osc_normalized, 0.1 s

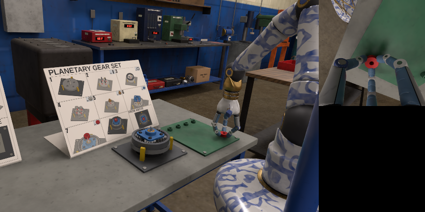R 424 -96 18, 0 1 -100, 95 31 1, 26, tips 0 -21 146, 17 11 146, -19 10 146. Base. Camera -279 599 444, 83 -46 -33, -46 -89 7

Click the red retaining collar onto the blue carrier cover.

[0.001, 0.100, 0.051, 0.000, 0.000, 0.000, 0.84, 0.000, 0.000, 0.000, 0.000, 0.000, 0.000, 0.000, 0.000, 0.000, 0.000, 0.000, 0.000]
